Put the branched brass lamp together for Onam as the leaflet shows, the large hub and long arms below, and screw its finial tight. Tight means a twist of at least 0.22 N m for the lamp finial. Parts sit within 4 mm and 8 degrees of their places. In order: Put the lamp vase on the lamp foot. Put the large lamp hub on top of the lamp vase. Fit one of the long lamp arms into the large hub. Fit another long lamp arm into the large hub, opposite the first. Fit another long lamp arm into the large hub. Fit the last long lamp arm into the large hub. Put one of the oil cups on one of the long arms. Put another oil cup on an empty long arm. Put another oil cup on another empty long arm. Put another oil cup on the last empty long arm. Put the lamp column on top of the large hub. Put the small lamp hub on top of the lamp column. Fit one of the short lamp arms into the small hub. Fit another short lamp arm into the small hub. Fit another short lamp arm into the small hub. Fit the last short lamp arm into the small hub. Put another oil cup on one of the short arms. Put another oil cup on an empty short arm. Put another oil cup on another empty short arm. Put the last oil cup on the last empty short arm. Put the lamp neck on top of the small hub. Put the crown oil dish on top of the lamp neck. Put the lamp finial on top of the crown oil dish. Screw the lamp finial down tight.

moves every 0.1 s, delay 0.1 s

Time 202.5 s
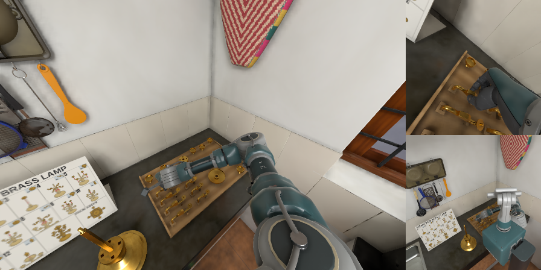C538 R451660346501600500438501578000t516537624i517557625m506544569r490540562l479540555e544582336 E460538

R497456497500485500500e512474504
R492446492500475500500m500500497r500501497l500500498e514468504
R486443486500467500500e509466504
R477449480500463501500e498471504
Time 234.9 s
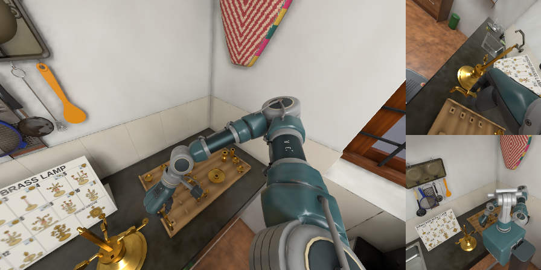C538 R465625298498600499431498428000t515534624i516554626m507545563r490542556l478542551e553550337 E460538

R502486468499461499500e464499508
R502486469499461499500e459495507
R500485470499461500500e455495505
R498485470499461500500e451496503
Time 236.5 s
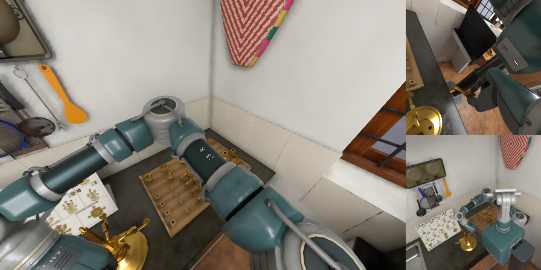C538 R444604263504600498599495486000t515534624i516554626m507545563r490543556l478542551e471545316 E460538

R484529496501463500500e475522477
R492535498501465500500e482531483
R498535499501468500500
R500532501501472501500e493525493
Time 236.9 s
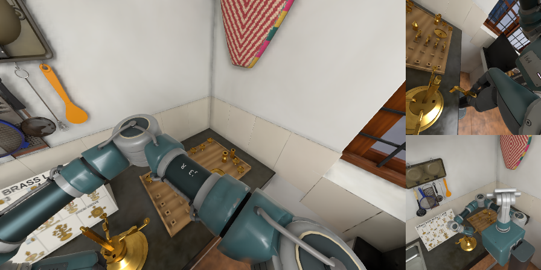C538 R438613262505600501595495531000t515534624i516554626m507545563r490543556l478542551e464552309 E460538

R499528503500478501500
R496524506500486500500
R494519508500493500500e500512499
R493512508e503511503
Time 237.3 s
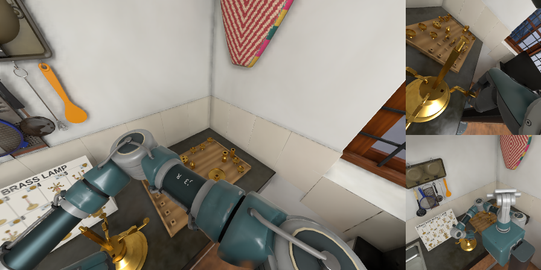C538 R437625264505600502581495559000t515534624i516554626m507545563r490543556l478542551e462560307 E460538

R495507506e502508502
R497503503
R499500501
hold
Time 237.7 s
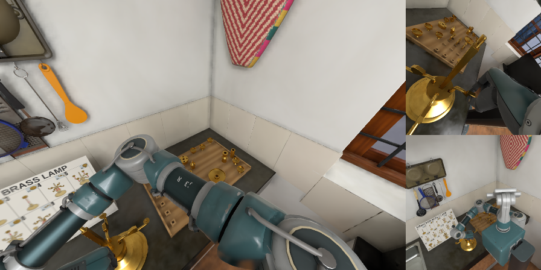C538 R435629266505600502579495561000t515534624i516554626m507545563r490543556l478542551e463563307 E460538

R501499499
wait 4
R501500499
hold
hold
hold
R501504500499500500500
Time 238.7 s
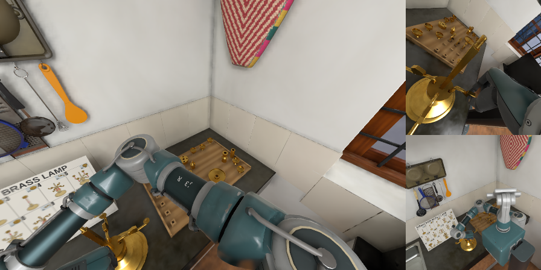C538 R435629267504600503579495561000t515534624i516554626m507545563r490543556l478542551e463563307 E460538

R501509500497500500500e504513503
R502510501
R502506501
R503504500
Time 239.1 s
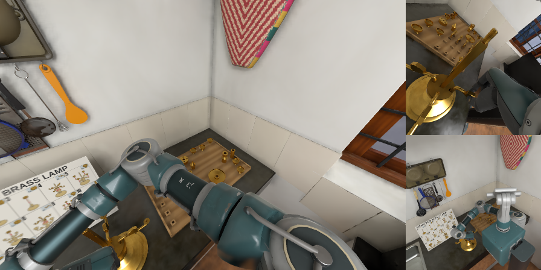C538 R435634267504600500579497561000t515534624i516554626m507545563r490543556l478542551e464568308 E460538

R503503499
R503502499
R502502499
R500503500
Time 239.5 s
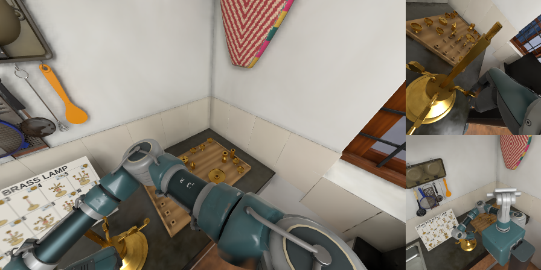C538 R436635267504600500579497561000t515534624i516554626m507545563r490543556l478542551e464568309 E460538

R499504500
R499503500
hold
hold
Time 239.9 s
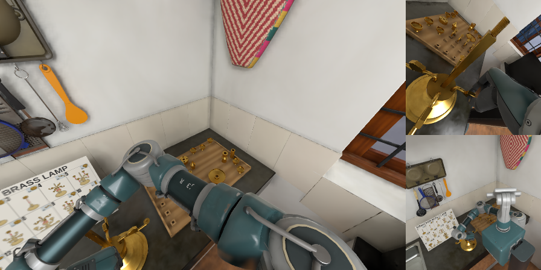C538 R435636268504600500579496561000t515534624i516554626m507545563r490543556l478542551e464569309 E460538

hold
R500502499500501499500
R499504499e501511499
R499506499
R500506499
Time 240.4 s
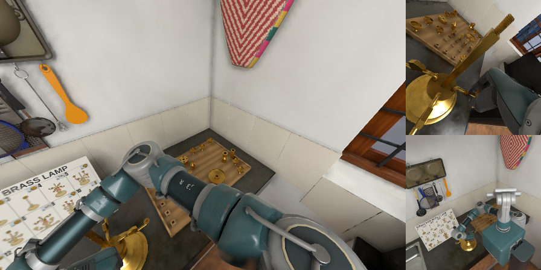C538 R435637268506600500580496560000t515534624i516554626m507545563r490543556l478542551e465572308 E460538

hold
R500501499
hold
hold
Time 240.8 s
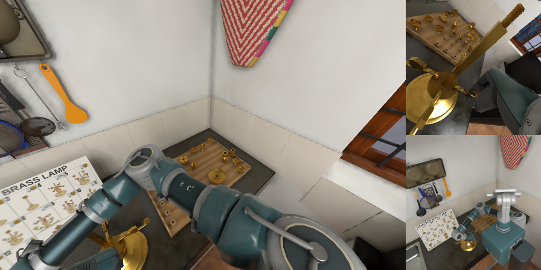C538 R435638268505600500580496560000t515534624i516554626m507545563r490543556l478542551e464572308 E460538

Rt502511497i502487495
R500500499t501504499i501496499
R501500499501500501500t500499500i500501500
Rt500499500i500501500
R501499499t500498500i500501500
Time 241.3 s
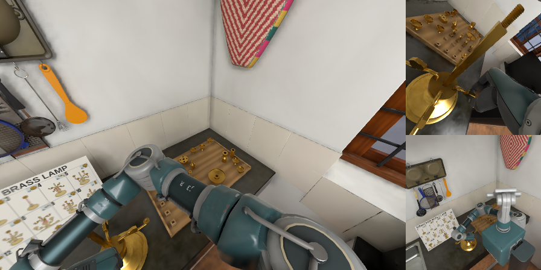C538 R435638268505600501580496560002t515533624i516555626m507545563r490543556l478542551e464572308 E460538

R500497499t501498500i500502500
R501491499t500494500i499507499m500500502r500499501l500499501
R501483499499501499500t500489500i498514499m500501504r500500503l500500503e499486502
R501466499499506499500t500485500i499518499m500499505r500499504l500499504e499471504
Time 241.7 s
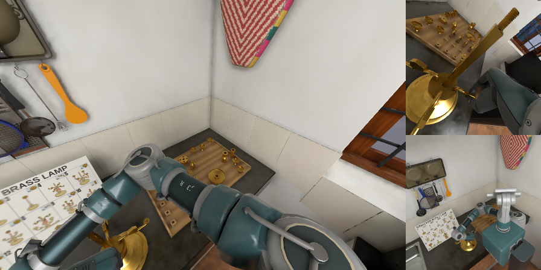C538 R435636268505600500580496560008t515529624i516559625m507545564r490543556l478541552e464570309 E460538

R502449500500514500500t500482500i499519500m500498507r500498507l501497504e502457508
R508438502500525500500t500483500i500517500l501498505
R516438504500534500500t500489500m500499505r500500503l501499503
R530452511500539500500t500497500r500500502e533465531
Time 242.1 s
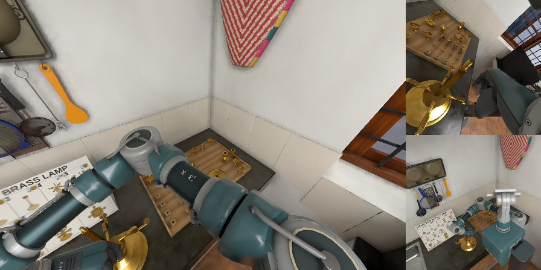C538 R437615268505600499592496539039t515509624i515582625m507544571r490540563l478539557e468555314 E460538

R542472518500540500500i500502500r500500502l500500502e547471539
R545494529500540500500m500500501e559489544
R540510539499540500500e566508543
R531517547499540499500e570512538
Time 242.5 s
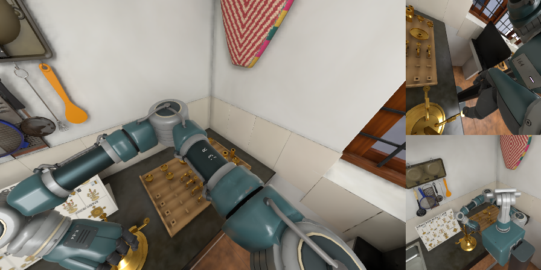C538 R451606277502600497599497484042t515508624i515585625m507543574r490541566l478539560e490548330 E460538

R524517549500540499500l501500500e568512529
R518516548501540500500e565511521
R515515547501540500500e560509514
R513514548500540500500e556508509
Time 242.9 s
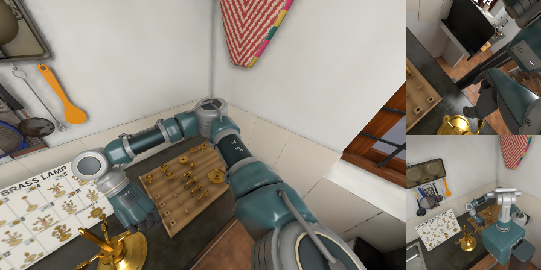C538 R460612294501600496579497439042t515508624i515586625m507543574r490541566l479539560e510552338 E460538

R511514549500539500500e551508505
R511514549501539500500
R510514548501539500500
R509513547501539500500
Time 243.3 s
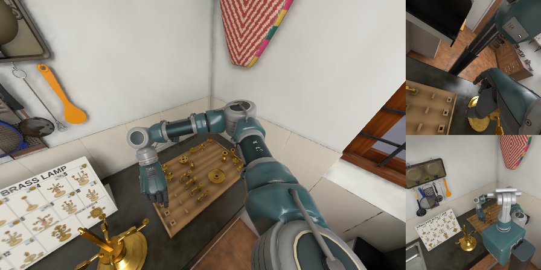C538 R465619318499600496528497404042t515508624i515586625m507543574r490541566l479539560e535556340 E460538

R508513547501539500500e534506497
R508513548501540500500e529503496
R508512548501540500500
R509513548501539500500
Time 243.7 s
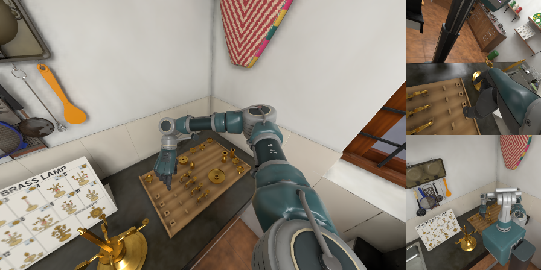C538 R469625338499600498473497404042t515508624i515586625m507543574r490541566l479539560e548558338 E460538

R509513548501539500500
R509513549501539500500
R508513549501540500500e514503496
R508513550500540500500e508502498
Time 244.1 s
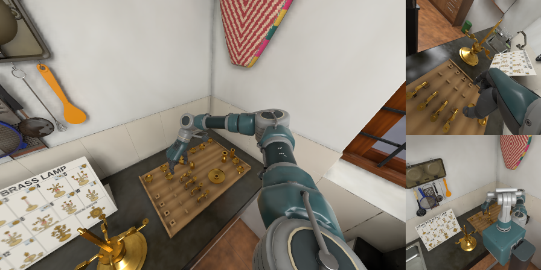C538 R473630359499600499426498433042t515508624i515586625m507543574r490541566l479539560e555561336 E460538

R508513551500539500500e504502499
R508514552501539499500
R508515552501539499500
R509515553501539500500
